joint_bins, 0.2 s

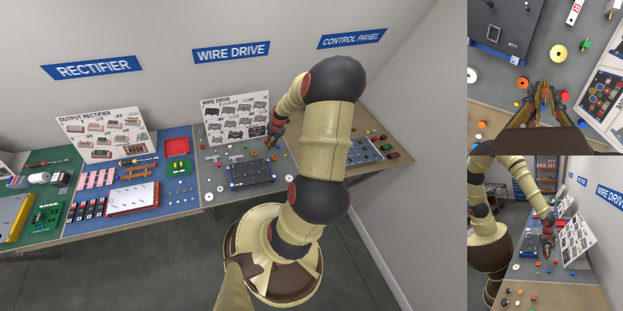R joints 19 16 28 101 1 34 -134, 528 -170 929, 1 0 -100, 91 41 1, 15. Torso joints 251. Base. Camera 45 173 1727, 49 -12 -86, -23 -97 0

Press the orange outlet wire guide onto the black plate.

126 107 127 146 127 132 154 15 128 128 128 128
